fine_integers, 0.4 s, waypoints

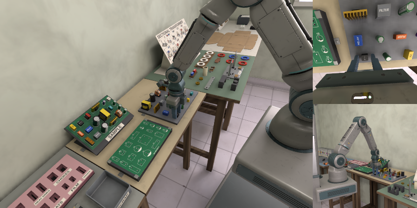R 490 121 830, 0 0 -100, 21 -98 0, 36. Base. Camera 99 608 1398, 57 -53 -63, -73 -68 -9
49045,12052,82969,-31215,-3360,-25,3633,0,0,0

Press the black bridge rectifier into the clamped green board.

49037,11959,82779,-31215,-3347,-48,32,-1,0,0
